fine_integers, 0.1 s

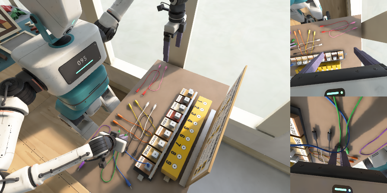R 370 -92 16, -8 50 -86, -99 -17 0, 12. L 406 345 293, 0 0 -100, 0 100 0, 128. Base. Camera 655 -271 788, -35 49 -80, 84 53 -4
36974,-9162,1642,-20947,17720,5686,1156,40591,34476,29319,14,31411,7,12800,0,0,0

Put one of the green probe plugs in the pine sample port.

36946,-9124,1544,-20967,17740,5698,47,40602,34475,29319,14,31413,6,12800,-2,0,0
